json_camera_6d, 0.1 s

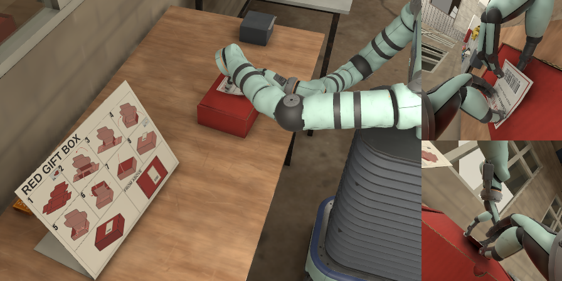R 130 -178 1456, -72 16 67, -51 -78 -36, 23, tips 13 20 105, 18 55 106, 3 56 105. L 63 -185 1487, -22 60 77, -35 69 -63, 39, tips 13 -14 105, 18 -65 105, 4 -65 106. Base. Camera 1033, 0 -70 -72
{"right": {"position": [0.130, -0.178, 1.456], "rotation": [-0.461, 0.606, -0.647, -0.512, -0.778, -0.363], "gripper": 0.023, "thumb": [0.013, 0.020, 0.105], "index": [0.018, 0.055, 0.106], "middle": [0.003, 0.056, 0.105]}, "left": {"position": [0.063, -0.185, 1.487], "rotation": [0.911, 0.409, -0.056, -0.349, 0.689, -0.635], "gripper": 0.039, "thumb": [0.013, -0.014, 0.105], "index": [0.018, -0.065, 0.105], "middle": [0.004, -0.065, 0.106]}, "base": [0.000, 0.000, 0.000]}

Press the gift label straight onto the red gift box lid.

{"right": {"position": [0.144, -0.173, 1.452], "rotation": [-0.462, 0.606, -0.647, -0.511, -0.779, -0.365], "gripper": 0.020, "thumb": [0.013, 0.023, 0.105], "index": [0.018, 0.056, 0.106], "middle": [0.003, 0.055, 0.105]}, "left": {"position": [0.062, -0.180, 1.490], "rotation": [0.912, 0.406, -0.059, -0.348, 0.690, -0.634], "gripper": 0.040, "thumb": [0.016, -0.012, 0.105], "index": [0.018, -0.065, 0.106], "middle": [0.004, -0.065, 0.106]}, "base": [0.000, 0.000, 0.000]}
